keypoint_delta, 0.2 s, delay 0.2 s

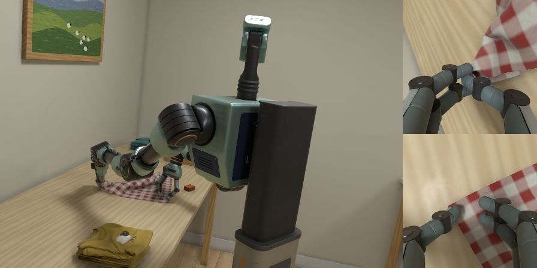R -91 617 1604, -21 94 -26, -90 -8 43, 22, tips 0 -20 145, 12 19 147, -12 19 147. L -396 583 1662, -16 70 70, 38 70 -61, 0, tips 0 -1 141, 12 -5 146, -12 3 142. Base. Camera 646, 2 19 98, 99 -12 0

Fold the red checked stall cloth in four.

R502507498496499502504500498t500501500i500500500m500500500 L500500500500500500500500500t500486491i500517491m500510495 B500500500
